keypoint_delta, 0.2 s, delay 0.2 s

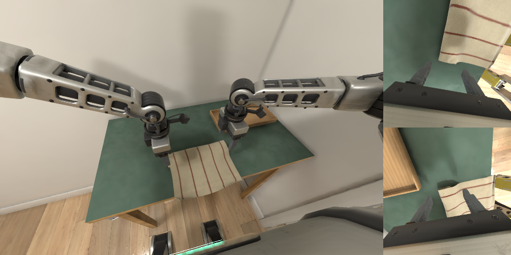R 138 405 305, 0 100 0, 26 0 -96, 74. L -96 405 241, 0 100 0, 27 0 -96, 73. Base. Head -12 48. Camera 473, 0 74 67, 100 0 0

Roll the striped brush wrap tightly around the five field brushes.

R499519501500501499500500499 L500519501501500500501501500 B500500500
